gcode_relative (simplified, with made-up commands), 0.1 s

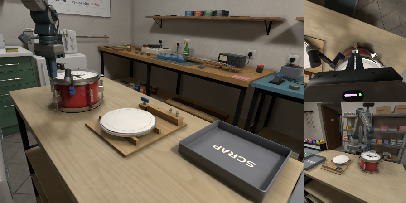R 371 344 173, 0 0 -100, -45 89 0, 5. Base. Camera 198 -491 381, 60 70 -37, 77 -63 6

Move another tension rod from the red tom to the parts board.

G91 G1 X-0.3 Y0.0 Z15.1 A0.0 B0.0 C0.0 S0.0
